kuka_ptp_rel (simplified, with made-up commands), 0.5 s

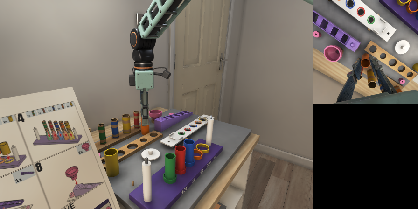R joints -12 51 -22 73 20 59 -64, 642 -14 85, 1 0 -100, -77 64 -1, 31. Torso joints 340. Base. Camera 193 414 345, 64 -70 -32, -74 -67 -1

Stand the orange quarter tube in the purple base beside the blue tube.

PTP_REL {A1 -1.35, A2 -7.23, A3 0.42, A4 8.48, A5 -2.25, A6 -1.69, A7 -3.88}
GRIP(28.4)
